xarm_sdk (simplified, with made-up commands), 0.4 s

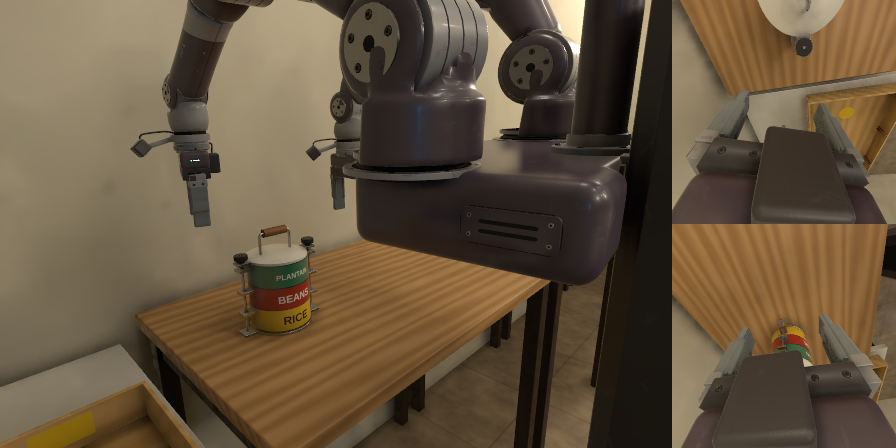R 446 -182 231, 0 -1 -100, -97 25 0, 94. L 569 131 264, 1 0 -100, -90 44 0, 94. Base. Camera -151 535 444, 65 -72 -26, -75 -66 -3
right.set_servo_cartesian([445.8, -181.7, 231.4, 180.0, -0.3, -104.7])
right.set_gripper_position(850)
left.set_servo_cartesian([568.7, 130.5, 263.8, -179.7, 0.4, -115.8])
left.set_gripper_position(850)
base.move(0.0, 0.0, 0.0)

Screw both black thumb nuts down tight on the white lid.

finish()
